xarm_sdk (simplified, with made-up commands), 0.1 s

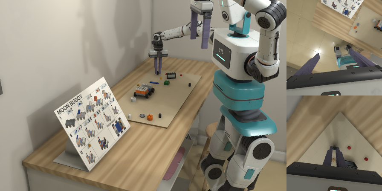R 277 -755 39, 0 0 -100, -100 -3 0, 15. L 330 173 530, 0 0 -100, 0 -100 0, 128. Base. Camera 818 1492 923, -17 -89 -42, -98 19 0
right.set_servo_cartesian([276.5, -755.0, 39.0, 179.9, 0.0, -88.1])
right.set_gripper_position(97)
left.set_servo_cartesian([329.9, 173.4, 529.9, -180.0, 0.0, 0.0])
left.set_gripper_position(850)
base.move(0.0, 0.0, 0.0)

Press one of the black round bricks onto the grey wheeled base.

right.set_servo_cartesian([288.1, -726.7, 63.0, 179.9, 0.0, -91.6])
right.set_gripper_position(64)
left.set_servo_cartesian([329.7, 173.7, 529.9, -180.0, 0.0, 0.0])
